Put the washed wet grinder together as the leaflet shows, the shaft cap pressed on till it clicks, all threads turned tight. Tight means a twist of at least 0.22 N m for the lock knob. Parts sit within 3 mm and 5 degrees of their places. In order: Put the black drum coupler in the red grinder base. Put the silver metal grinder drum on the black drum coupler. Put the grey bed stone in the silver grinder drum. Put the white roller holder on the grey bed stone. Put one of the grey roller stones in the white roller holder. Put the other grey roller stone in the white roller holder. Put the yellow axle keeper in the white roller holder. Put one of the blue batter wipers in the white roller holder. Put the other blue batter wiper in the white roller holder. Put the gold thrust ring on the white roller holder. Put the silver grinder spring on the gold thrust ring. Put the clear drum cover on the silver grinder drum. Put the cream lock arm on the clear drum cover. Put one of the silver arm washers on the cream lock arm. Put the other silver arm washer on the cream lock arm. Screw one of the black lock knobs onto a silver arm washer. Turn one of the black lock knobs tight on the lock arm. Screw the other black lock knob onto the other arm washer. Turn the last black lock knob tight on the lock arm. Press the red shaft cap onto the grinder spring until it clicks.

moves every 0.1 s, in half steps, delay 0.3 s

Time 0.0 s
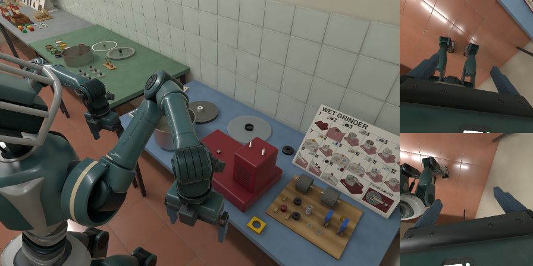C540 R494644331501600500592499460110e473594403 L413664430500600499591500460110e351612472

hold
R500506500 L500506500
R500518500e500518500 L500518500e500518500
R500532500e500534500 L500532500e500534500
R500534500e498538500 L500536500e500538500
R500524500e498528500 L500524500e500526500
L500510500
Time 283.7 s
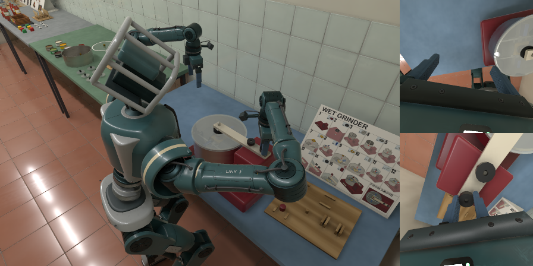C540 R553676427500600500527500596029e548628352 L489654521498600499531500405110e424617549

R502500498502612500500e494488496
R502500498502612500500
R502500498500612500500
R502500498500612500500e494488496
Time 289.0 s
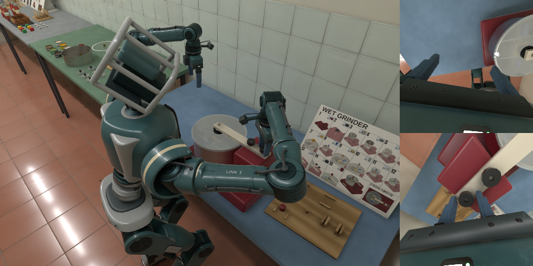C540 R553676427500600500474500596041e548629352 L489654521498600499531500405110e424617549

R500500498500412500500
R500500500500456500500
hold
hold
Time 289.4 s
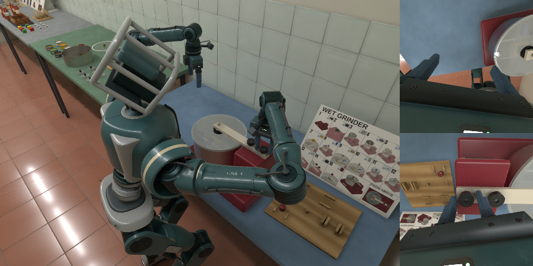C540 R553676427500600500412500547041e549632353 L489654521498600499531500405110e424617549

R500500500500500500460
hold
hold
hold
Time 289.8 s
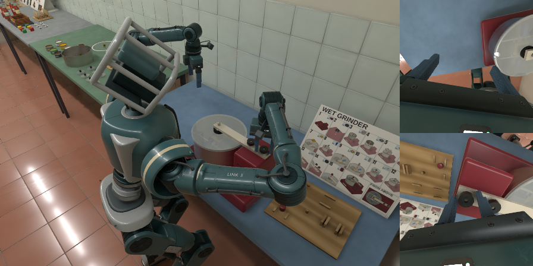C540 R553677427500600500404501529041e549633353 L489654521498600499531500405110e424617549

hold
hold
R500500500500524500500
R500500500500564500500e496486498
R500500500500592500500
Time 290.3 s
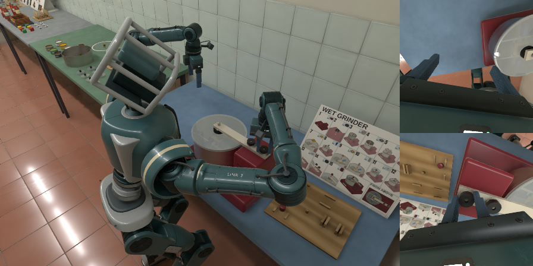C540 R554677427501600500404501528031e549633353 L489654520498600499531500405110e424617549

R500500502500602500500
R500500502500602500500
R500500500500604500500e496488498
R500500500500604500500
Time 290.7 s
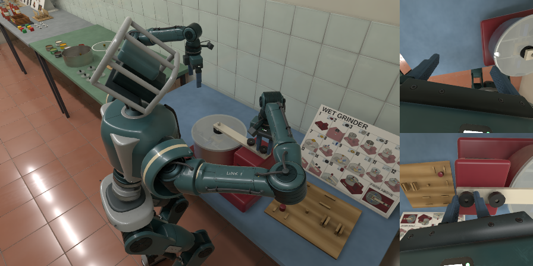C540 R553677427500600500429501570031e548631353 L489654520498600499531500405110e424617549

R500500500500604500500
R502500500500604500500e496488498
R502500500500602500500
R502500500500602500500
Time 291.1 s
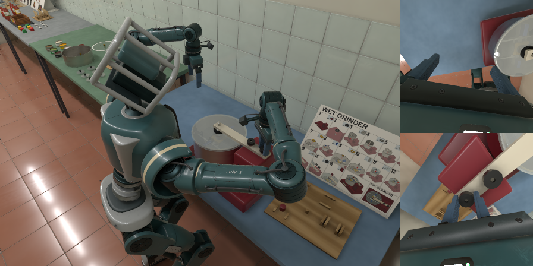C540 R553677427500600500488500599031e548629352 L489654521498600499531500405110e424617549

R502500500500604500500e494486496
R502500498500604498500
R502500498500604498500
R502500498500602500500
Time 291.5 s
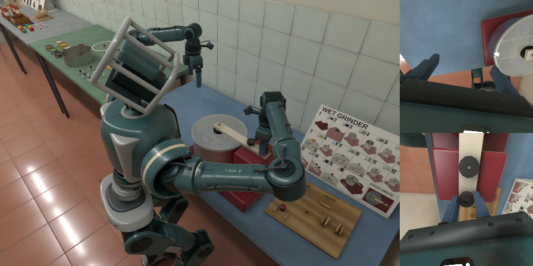C540 R553677427500600500559500580031e547627352 L489654521498600499531500405110e424617549

R502500498500604500500e494486498
R500500498500604500500
R500500498500604500500
R500500496500602500500e494488498
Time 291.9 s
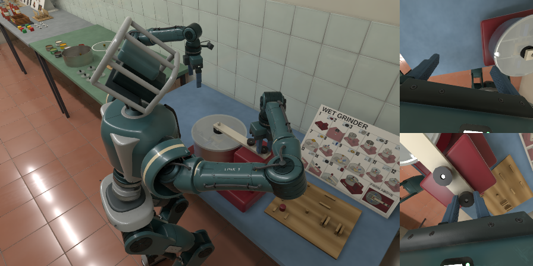C540 R554677427500600500599500517031e547625352 L489654521498600499531500405110e424617549

R500500496500602500500
R500500496500604500500
R498500498500604500500e492482499
R498500498500588500500
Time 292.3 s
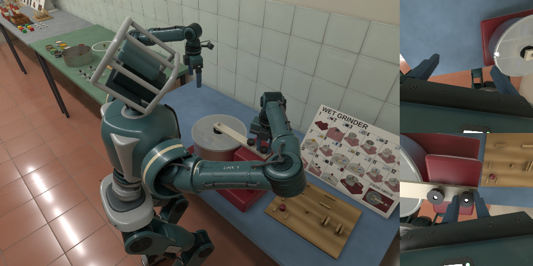C540 R554677427500600501583501444031e545622352 L489654521498600499531500405110e424617549

R498500498500562500500
R498500498500542500500
R498500498500536500500
R498500498500534500500
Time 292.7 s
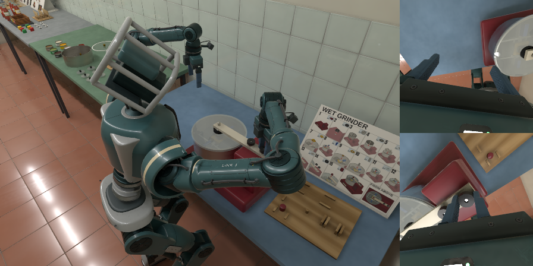C540 R554677427501600501525501403031e544619352 L489654521498600499531500405110e424617549

R498500498500534500500
R500500498500536500500
R500500498500536500500e496488502
R500500498500534500500
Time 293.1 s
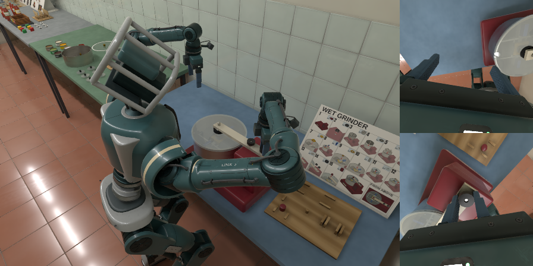C540 R554677427501600501497501400031e544619352 L489654521498600499531500405110e424617549

R498500498500534500500
R498500498500536500500
R498500498500536500500
R500500498500528500500
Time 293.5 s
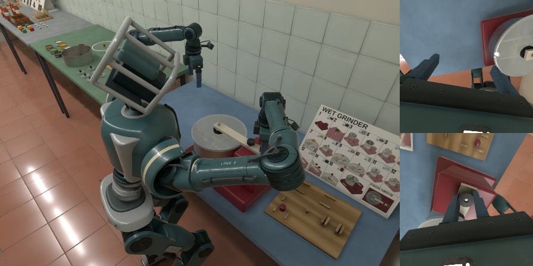C540 R554677427501600501472501404029e543617352 L489654521498600499531500405110e424617549

R500500498500516500500
hold
hold
R500500498500514500500
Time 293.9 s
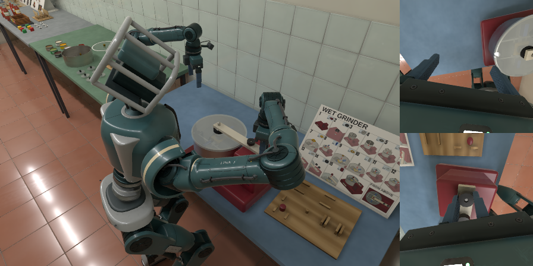C540 R554677427501600501451501413029e543616352 L489654521498600499531500405110e424617549

R500500498500524502500
R498500498500528502500
R498500498500528500500
R500500498500520500500
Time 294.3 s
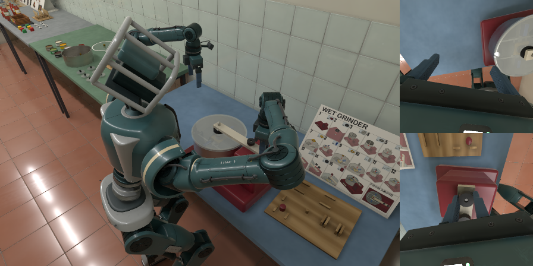C540 R554677427501600501447501415029e543616352 L489654521498600499531500405110e424617549

hold
hold
R500500498500504500512
hold
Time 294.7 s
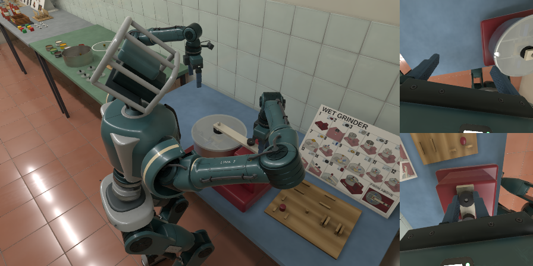C540 R554677427501600501435501424029e543616352 L489654521498600499531500405110e424617549

hold
hold
hold
hold
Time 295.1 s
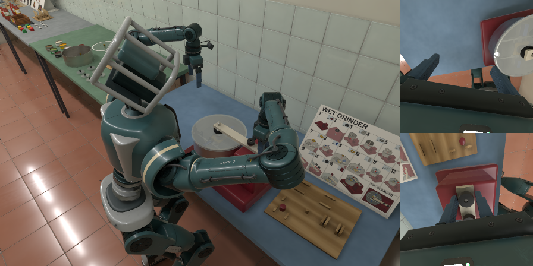C540 R554677427501600501433501425041e543616352 L489654520498600499531500405110e424617549

R498488500e494488504
R498476500500498500493
R504462496500492500500
R511456489500486500500
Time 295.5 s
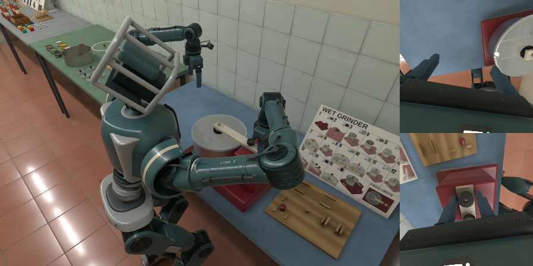C540 R554677427501600501433501426041e543616352 L489654520498600499531500405110e424617549

R520470480500476500500
R524490474498468500500
R528500470498464502500
R528502470500464500500
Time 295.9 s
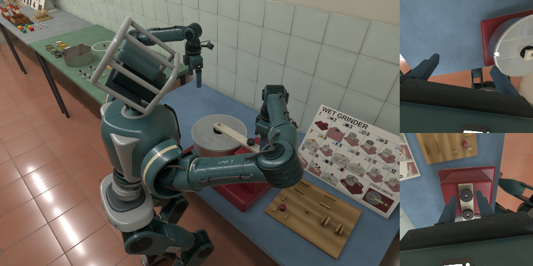C540 R556668424501600501441501419035e541614350 L489654520498600499531500405110e424617549

R529504468500464500500
R529510468500464500500
R528530470500464500500
R526554470500466500500e500526480
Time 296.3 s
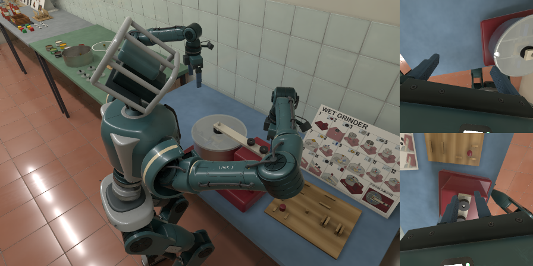C540 R561668419501600501462501408034e541617347 L489654520498600499531500405110e424617549

R526578470500466500500e502532480
R526592472500466500500e503538482
R524602474500468500500e505542484
R524602474500468500500e505538488
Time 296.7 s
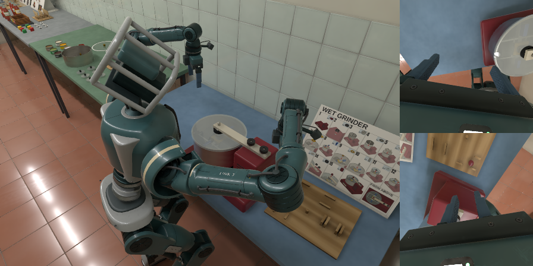C540 R567677412500600501487501401034e541622342 L489654520498600499531500405110e424617549

R524602474500470500500
R522602476500472498500
R515600485500482498500
R507592493500492500500
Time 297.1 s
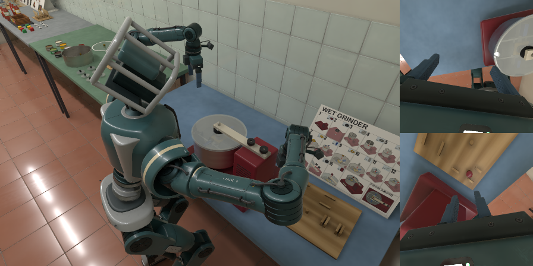C540 R573698407500600501512501401034e542630339 L489654520498600499531500405110e424617549

R502570498e509534507
R500544500
R500520500
R500506500
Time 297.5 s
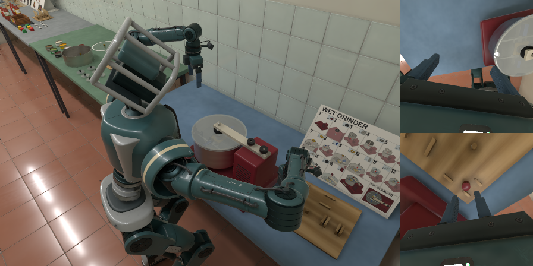C540 R575719404499600500523500403034e544638340 L489654520498600499531500405110e424617549

hold
hold
R500522500
R500542502500500498500
R498552502
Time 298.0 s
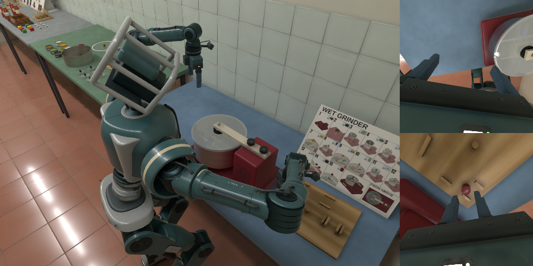C540 R575723404500600500523500403034e545642340 L489654520498600499531500405110e424617549

R500546500
R500536500
R500522500
R500510500
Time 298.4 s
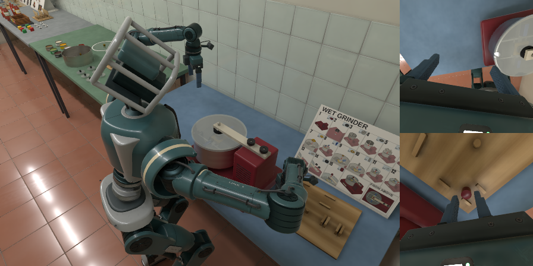C540 R575730404501600500523500403034e546644342 L489654520498600499531500405110e424617549

hold
hold
R500506500502500500466
hold
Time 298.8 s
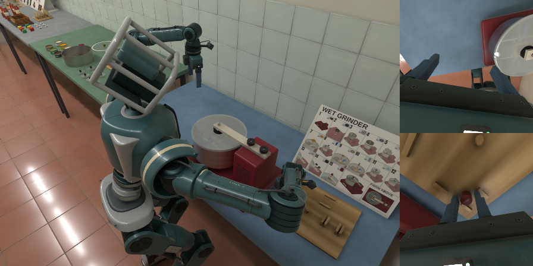C540 R575735404501600500523500403034e547646343 L489654520498600499531500405110e424617549

hold
R498506500500500502500
hold
hold
hold
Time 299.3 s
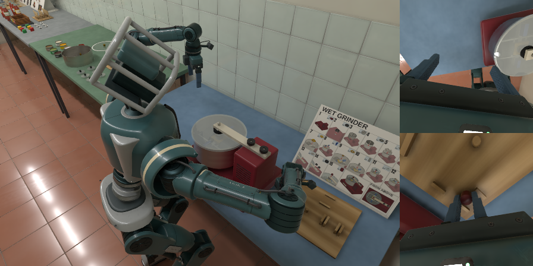C540 R576735404502600500523500403023e547646343 L489654520498600499531500405110e424617549

hold
R498476500
R498442500e489476483
R500410500e486466479
R498398500e485466481
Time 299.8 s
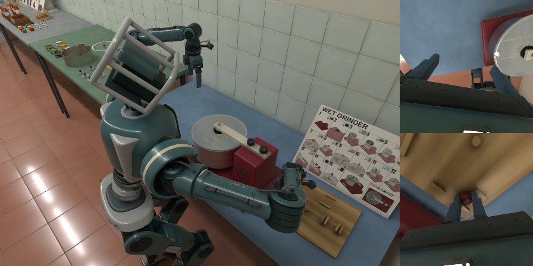C540 R575734404501600500523500403023e546646342 L489654521498600499531500405110e424617549

R498392502e485466483
R496394506e489466491
R489394511500498502500
R483394517500496500500
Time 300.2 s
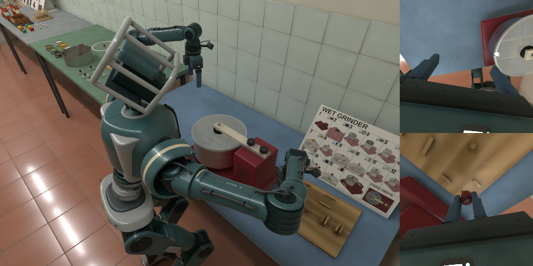C540 R575716404501600501523500403023e544641339 L489654520498600499531500405110e424617549

R478398524500494500500
R476400528498494500500
R474400530498494500500e500456522
R471402532500492500500e498452524
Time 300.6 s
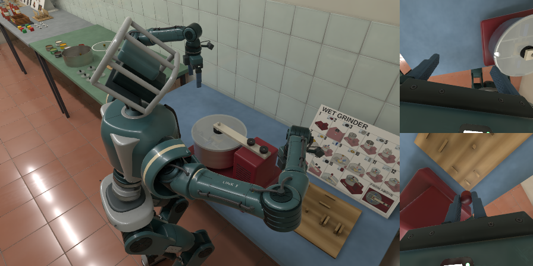C540 R572693407501600501525501403023e542634337 L489654520498600499531500405110e424617549

R460420545500490502500
R447442558500486502500
R438468569500484500500
R432482577500482500500e511466559
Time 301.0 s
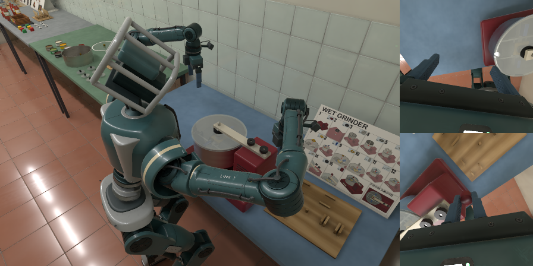C540 R566671413501600501530501405023e541625341 L489654520498600499531500405110e424617549

R427490580500482500500e511466567
R427488582502482500500e507466569
R427490580502482500500
R429490581500482500500
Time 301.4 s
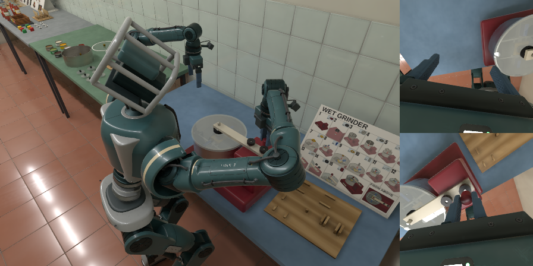C540 R552665428501600500541500409023e543618352 L489654520498600499531500405110e424617549

R427490580500482500500
R427488582502482500500e491474588
R427488580502482500500e485474589
R429490579500482500500e481480589
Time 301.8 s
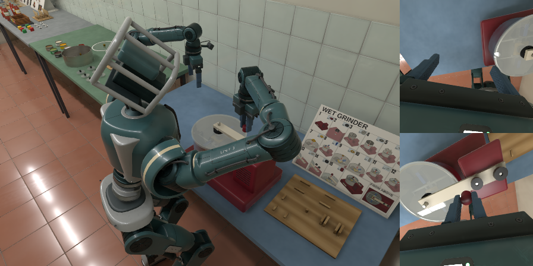C540 R536662446502600500553499415023e544611369 L489654520498600499531500405110e424617549

R434494575500482500500e477486584
R443498566500484500500e478492572
R465512539e489502543
R489526513e501508514
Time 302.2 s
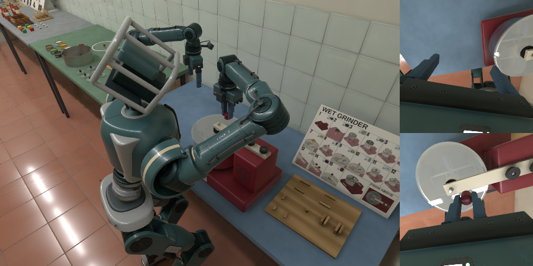C540 R520660463502600500564499423023e541606388 L489654520498600499531500405110e424617549

R502522500
hold
hold
hold
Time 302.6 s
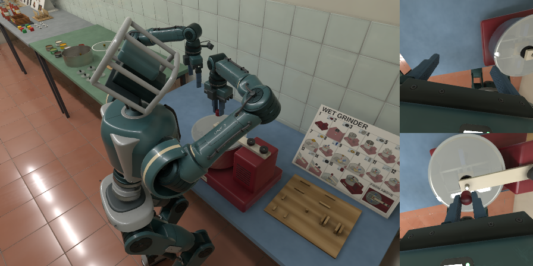C540 R514663470502600500568499427023e538605399 L489654520498600499531500405110e424617549

R502522498
R504542498502498502500
R502542498
R502530500
R500520500
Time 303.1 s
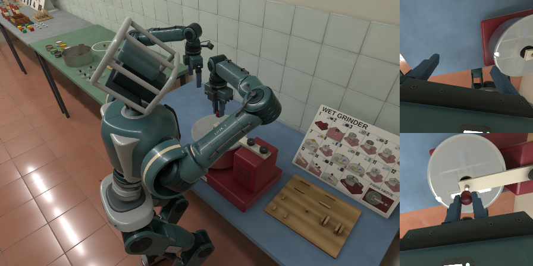C540 R514665469502600500568499427023e539606399 L489654520498600499531500405110e424617549

R500514500
R500508500
hold
hold
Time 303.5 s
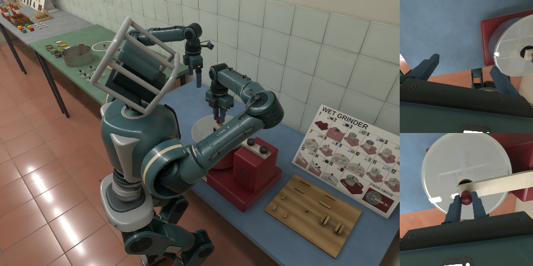C540 R515672469501600501569500427023e541610399 L489654520498600499531500405110e424617549

hold
R500508500
R500516500
R500518500
R500514500
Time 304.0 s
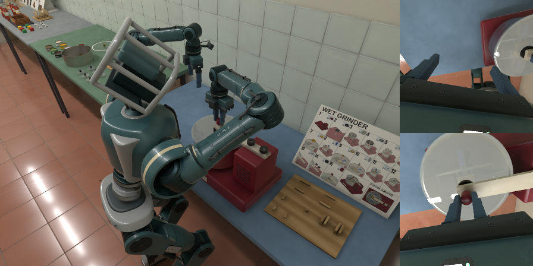C540 R515674469501600501569500427023e541610399 L489654520498600499531500405110e424617549

R500514500
R500518500
hold
hold
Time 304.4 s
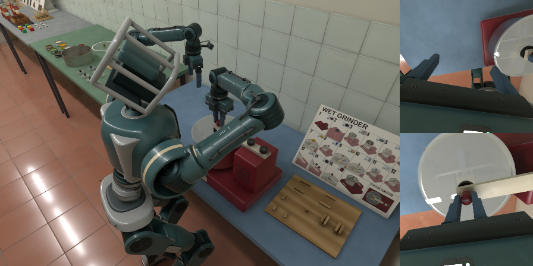C540 R515676469501600502569500427023e542611399 L489654520498600499531500405110e424617549

R500512500
R500506500
R500502500
R500496500
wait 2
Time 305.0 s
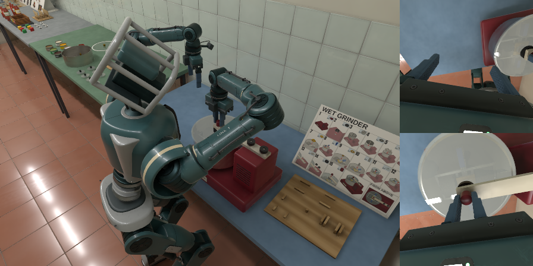C540 R515676469501600502569500427023e542611399 L489654520498600499531500405110e424617549

hold
R502494500500500500517
Re496490500
R500496498
hold
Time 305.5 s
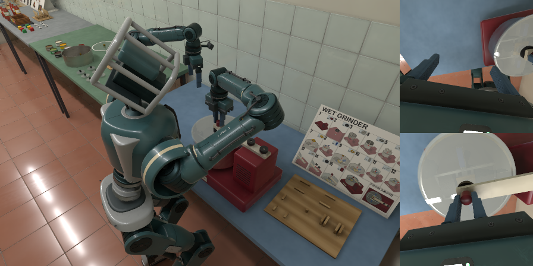C540 R515676469501600501569500427023e542612399 L489654521498600499531500405110e424617549

hold
hold
R500496500
R500486500
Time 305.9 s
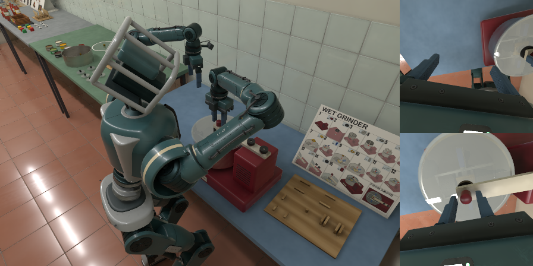C540 R515675469501600501569500427040e541610399 L489654520498600499531500405110e424617549

R500466500
R500440500
R500420500
R500410500
R500430500e480472494
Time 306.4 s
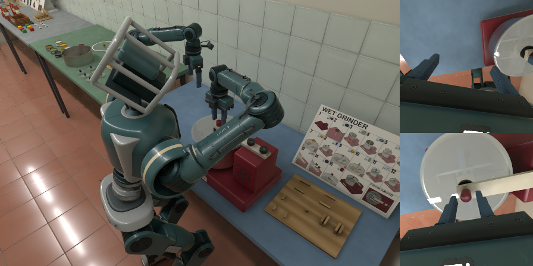C540 R515672469501600501569500427040e541609399 L489654520498600499531500405110e424617549

R498466500
hold
hold
hold
